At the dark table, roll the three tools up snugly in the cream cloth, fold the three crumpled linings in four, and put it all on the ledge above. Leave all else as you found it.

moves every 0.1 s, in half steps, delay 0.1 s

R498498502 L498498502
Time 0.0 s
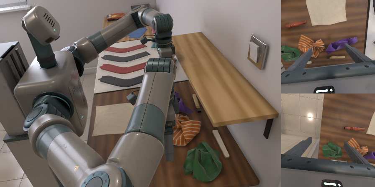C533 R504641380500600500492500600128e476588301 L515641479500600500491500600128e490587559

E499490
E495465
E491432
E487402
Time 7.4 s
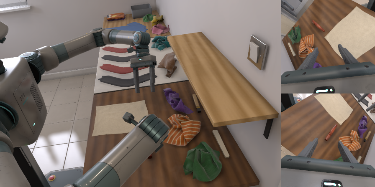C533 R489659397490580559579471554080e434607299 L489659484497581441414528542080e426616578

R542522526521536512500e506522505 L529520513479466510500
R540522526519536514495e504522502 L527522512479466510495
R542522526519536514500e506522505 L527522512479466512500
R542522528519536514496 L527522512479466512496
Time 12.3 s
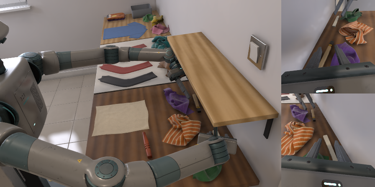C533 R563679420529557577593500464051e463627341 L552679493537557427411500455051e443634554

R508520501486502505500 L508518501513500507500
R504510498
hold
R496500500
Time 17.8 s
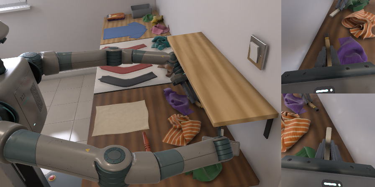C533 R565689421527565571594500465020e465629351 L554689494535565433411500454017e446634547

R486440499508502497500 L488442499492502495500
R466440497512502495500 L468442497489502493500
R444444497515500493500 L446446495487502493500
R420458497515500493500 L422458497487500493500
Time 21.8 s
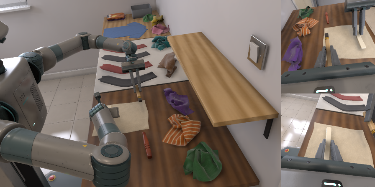C533 R439686478494566575600500508020e465623347 L478672505510566425401500486017e396625596

Re500508504
R498504498
L496496498
hold
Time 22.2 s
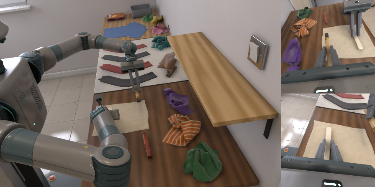C533 R439688478494566575600500508020e465625348 L477672505509566425401500488017e396625596

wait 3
L500498498
R498498496
L500498496
hold
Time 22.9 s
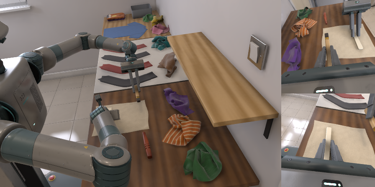C533 R439688478494566575600500508020e465625348 L477672505509566425401500488017e396625596

hold
hold
R498498500500500500510
R498498500500500500508
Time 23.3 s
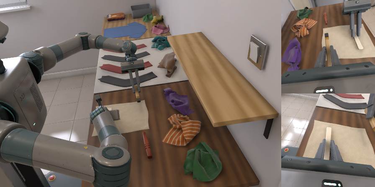C533 R439688478494566575600500508020e465625347 L477672505509566425401500488017e396625596

hold
hold
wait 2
R498486496500500500503 L494498497
R499472492500500500507 L490498495
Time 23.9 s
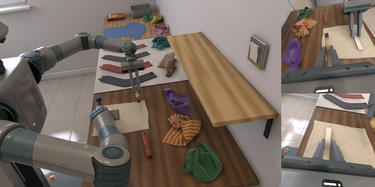C533 R439688478494566575600500508028e465625347 L477672505509566425401500488017e396625596

R499458488 L483500490
R502454480498498498500e499444488 L477500486
R509456467496498498500e498424478 L468502479
R518464451492498497504 L458502474
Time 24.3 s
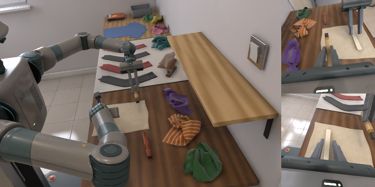C533 R439683476494566575600500508035e465620346 L475672504509566425401500488017e395625597

R532470435488498499500 L449506469
R543476422486498499500 L443506469500502500500
R556478413486498499500e466382449 L439508466
R565482405488498499504 L437508464500504502500e481498508
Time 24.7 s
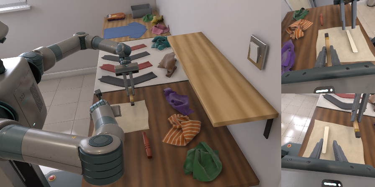C533 R444678467493570571600499510039e463605340 L468673499509566425401500488017e392625598

R571484402488498499500 L437510464e483498507
R575486400486498499500 L437508464500504500500e483498507
R575490406486498499500 L439512464e486500505
R572494410486496499503 L441512465
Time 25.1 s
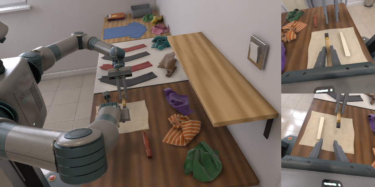C533 R456676452493575566599499511043e456591329 L457675494508566425401500490017e388624600

R572500418486496499500 L445514465500502500500
R571506424484496499500 L447514465
R572514430484498497500 L451518466
R574520434484498497500 L453520468
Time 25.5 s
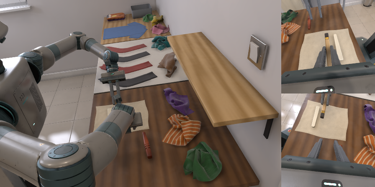C533 R468675438492580560599500513046e451593321 L448677488507566425400500491017e386625600

R569522442484498497500 L458520470
R563522451486498499503 L464516475
R549520464490498499500 L472514479
R537516473492498497500 L479510484
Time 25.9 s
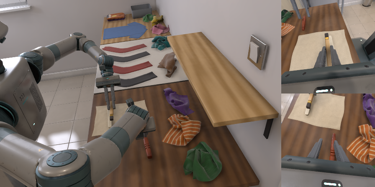C533 R478678429493584553599500514046e450595319 L442680484507566425400500491017e385626600

R522510484 L487506491
hold
L496498498
hold
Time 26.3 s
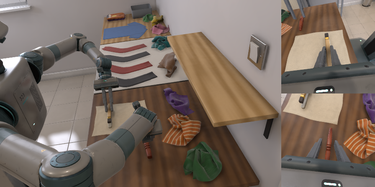C533 R484681425493586550599500515049e451597320 L439682482507566425400500491017e385627600

hold
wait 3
R500502500 L498502500
R500508500 L498506500
R500518502 L498510500500498500500
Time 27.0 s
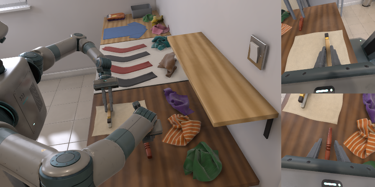C533 R485681425493587550599499515049e451597320 L439682482507566425400500491017e385627600

R498524502 L498512498500496500500
R498530502500500502500e509512511 L496514498
R500530502 L496514498500496500500
R500524502 L496512500
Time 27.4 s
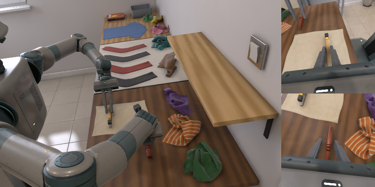C533 R485686425493587549599500515049e452598321 L439684481508566425401500489017e385628600

R500518502500502500500 L498510500
L498506500500498500500
hold
L498500498
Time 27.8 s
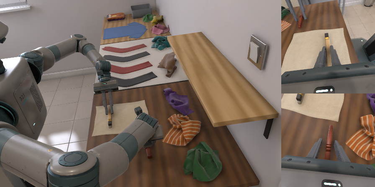C533 R485689426493587549599500514049e453600322 L439686482509566425401500488017e384629600

R498500500
hold
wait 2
R498498500500500500494 L498498500500500500510
L498498500500500500507
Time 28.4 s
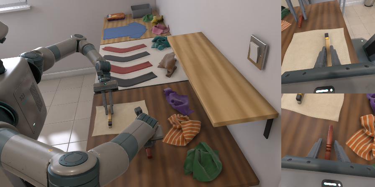C533 R485689426493587549599500514049e453600322 L439686481509566425401500488017e384629600

R498498498500500500494
hold
R498498498500500500494 L498498498
hold
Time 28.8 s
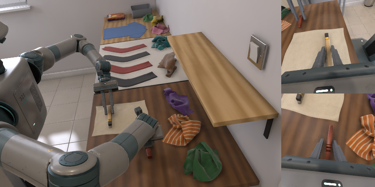C533 R485689426493587549599500514037e453600322 L439686482509566425401500488024e384629600

R498498500500500500494
hold
R498498500500500500494
hold
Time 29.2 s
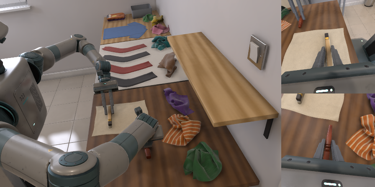C533 R485689426493587549599500514025e453600322 L439686481509566425401500488024e384629600

R498498500500500500494
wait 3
R498486500 L498486502
R496472504 L497474508500500498503
R493460509500498498500 L497462514
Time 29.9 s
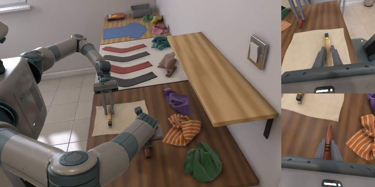C533 R485689426492587549599501514021e453600322 L439686481509566425401500488024e384629600

R486456517 L496458522
R477462530 L495460532504500500500
R468470545502500500500 L492466541508500501500
R460476563502502500500 L492472549510500501500
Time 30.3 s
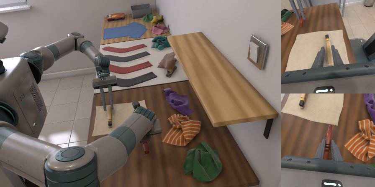C533 R483683428493587549599500515021e453596323 L438680485509566426401500488027e381626602

R451480576e525464558 L489476555510500501500
R444482589e530460573 L487480561510502501500
R437484597500502500500 L486484563510502501503
R433488600 L486486563510500501500
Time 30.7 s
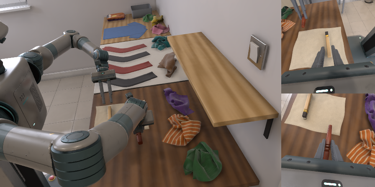C533 R476679440493586550599500514021e456590331 L437676494509570429401501488027e374621604

R433490602 L485488559510500501500
R431492598 L485492555512500503500
R431494596502502500500 L485494551512500503500
R429500594e518464612 L486496545512500501500
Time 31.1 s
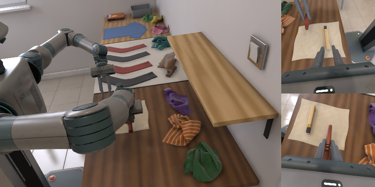C533 R466678457494587549599500513021e461584347 L435674504508574433401501488030e366618605

R425506594e516468618 L484496541512500501500
R426516590 L481498534514500501500
R431524580 L481498530514500501500
R451532556 L484500525512500501500
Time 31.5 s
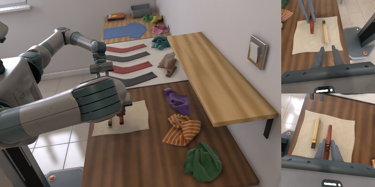C533 R454679472494587550599500512021e464578365 L433674511508578438401500488030e361616606

R471538532 L488498519
R487540513 L491498511
R494538501e509530517 L493498507
R496526500
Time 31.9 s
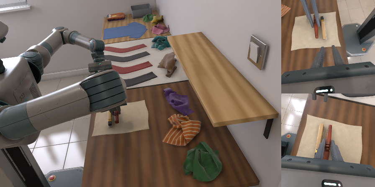C533 R448685480494586550599500512021e466582375 L431674515507581442401501488030e359615606

R498514498
hold
hold
hold
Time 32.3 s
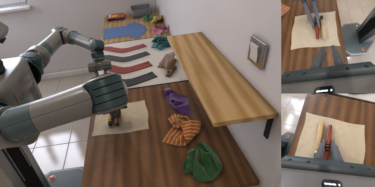C533 R448688480494586550599500512021e467584376 L430674516507581442401500488030e358615606

hold
R498498498500500500510
R498498498500500500506
hold
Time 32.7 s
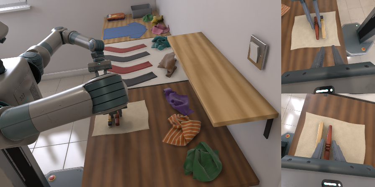C533 R448689480494586550599500512029e467584376 L430674516507581442401500488030e358615606

hold
hold
R498498500
hold
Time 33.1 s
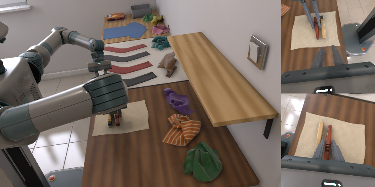C533 R448688480494586550599500512027e467584376 L430674516507581442401500488030e358615606

hold
R498490498
R498480496
R498470496
R498464496500500500517
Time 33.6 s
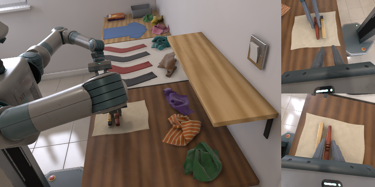C533 R448687480494586550599500512027e466583376 L430674516507581442401500488030e358615606

R494464495
R488470495500500500536
R472480494
R460488494500500500518e495486510
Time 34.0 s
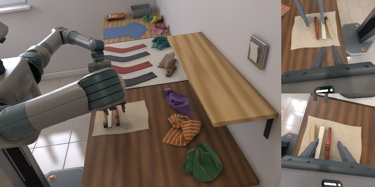C533 R448682480494586550599500512080e465579375 L430674516507581442401500488030e358615606

R462498495
R472510498
R484524499
R490534501
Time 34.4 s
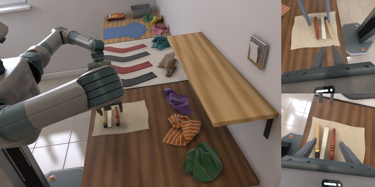C533 R442682479494587550599500512092e465578376 L430674516507581442401500488030e358615606

R494536501
R496532502
hold
hold
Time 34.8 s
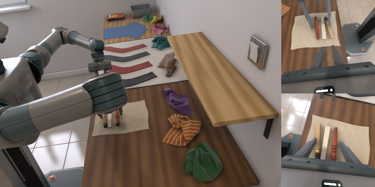C533 R441687480493586550599500512092e466583377 L430674516507581442401501488030e358615606

hold
R500500500
hold
hold
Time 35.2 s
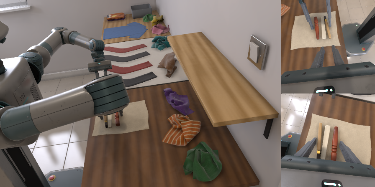C533 R442688480494587550599500512092e467585377 L430674516507581442401500488030e358615606

R500498498500500500497
hold
R500498498500500500497
R498498498
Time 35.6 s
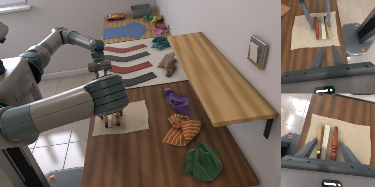C533 R442688480494587550599500512086e467585377 L430674516507581442401500488030e358615606

R498498498500500500497
hold
R498498498500500500497
hold
